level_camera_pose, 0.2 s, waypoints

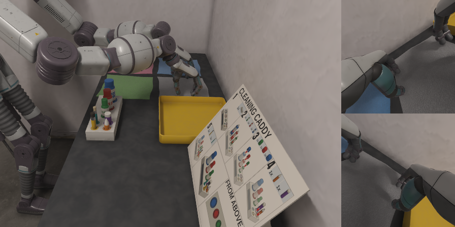R 104 575 1100, 1 100 1, 100 -1 6, 47, tips 21 24 153, 30 92 155, 6 91 154. L 89 583 1308, 0 100 1, -100 0 -7, 48, tips 22 -24 153, 30 -92 155, 6 -92 155. Base. Camera 611, 3 54 84, 100 -6 0
R526644525501600501600499506047t500500500i500500500m500500500 L522646577500600501400500493048t500500500i500500500m500500500 B500500500

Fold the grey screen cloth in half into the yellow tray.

R526645525501600501600499505047t500499500i500501500 L522647577
